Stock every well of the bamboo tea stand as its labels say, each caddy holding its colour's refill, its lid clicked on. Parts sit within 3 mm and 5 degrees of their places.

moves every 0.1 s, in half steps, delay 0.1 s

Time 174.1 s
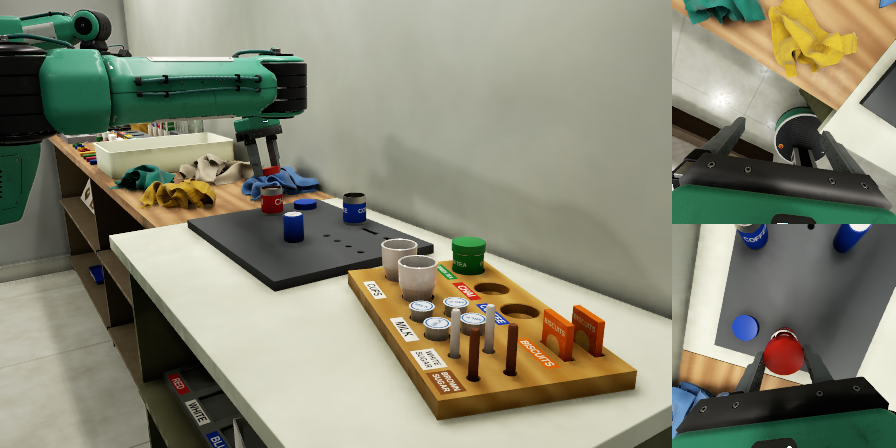C516 R458569589517598490447500415054e473514504 L357538614500600500579501438110e265496614

hold
hold
R501518498
R500534500
R501536498
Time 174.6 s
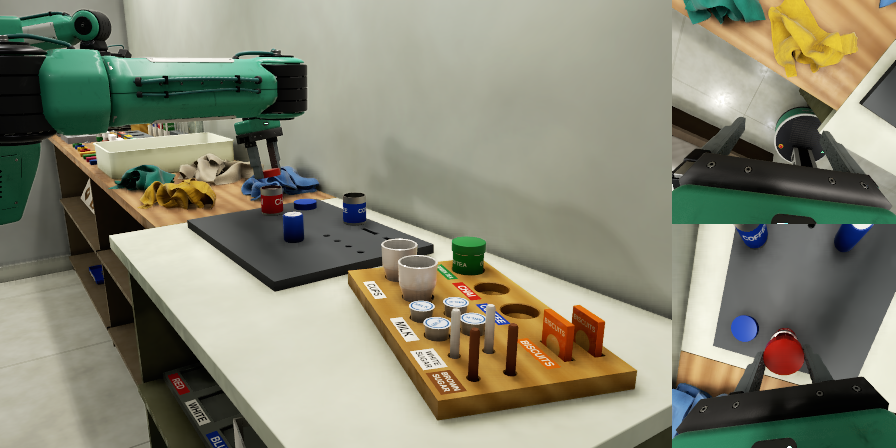C516 R458572589517598489446500416054e473515504 L356538614500600500579501438110e265496614

R501522496
R507512492
R514504488
R514502490505502506500
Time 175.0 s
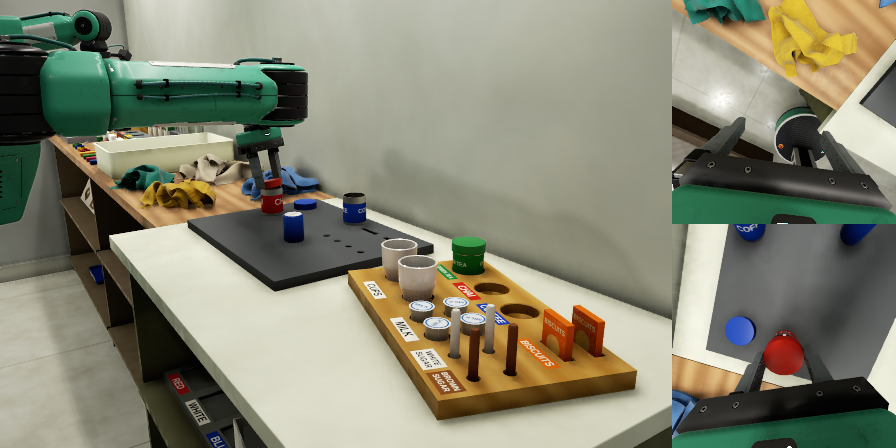C516 R459577589517598490447500415054e473518504 L357538614500600500579501438110e265496614

R509504492510502516500
R504508495514500521500
R504508495516500522500
R501506496510500516500
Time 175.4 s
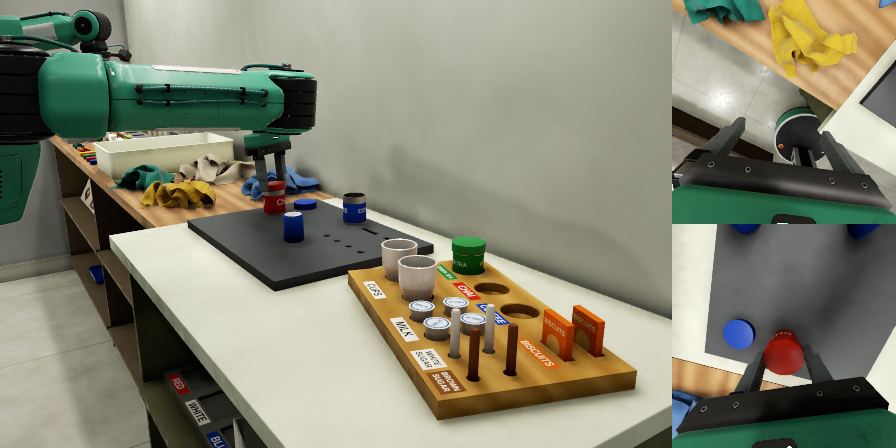C516 R461578588505600497446500416054e477520499 L357538614500600500579501438110e265496614

hold
hold
hold
hold
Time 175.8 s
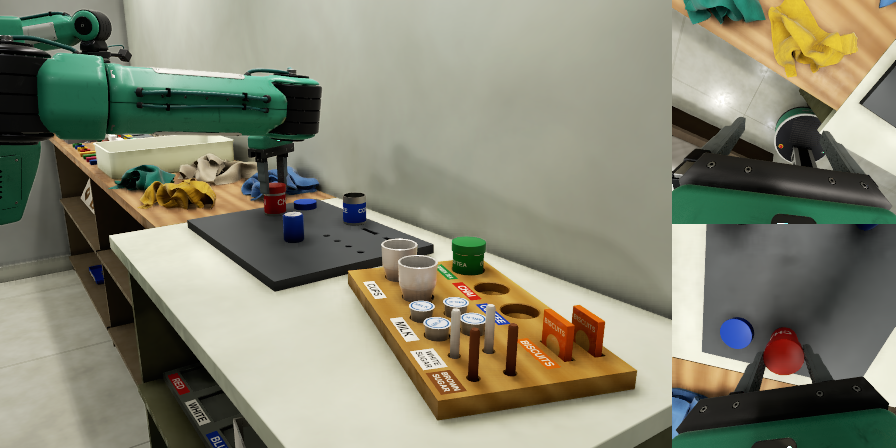C516 R461579588501600499446500416054e478522496 L356538614500600500579501438110e265496614

R501506498
R499514497
R499518497
R499522496
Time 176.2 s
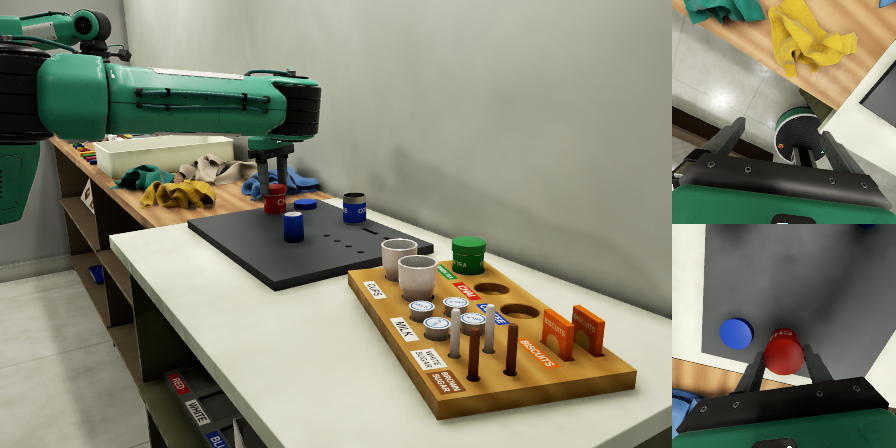C516 R461580588501600500446500416054e478523496 L356538614500600500579501438110e265496614

R499526496
R501526496
R501516498500500500500
R501508496
